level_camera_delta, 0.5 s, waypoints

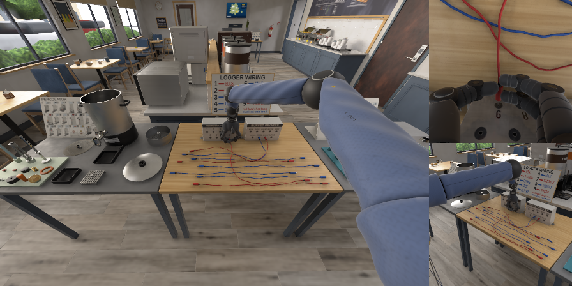R 106 674 826, 0 100 5, -100 0 -1, 2, tips 0 -15 159, 15 7 161, -15 11 161. Base. Camera 710, 0 64 77, 100 0 0

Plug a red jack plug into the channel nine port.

R500500508500500500499t500517489i500486491m500485491 B500501500
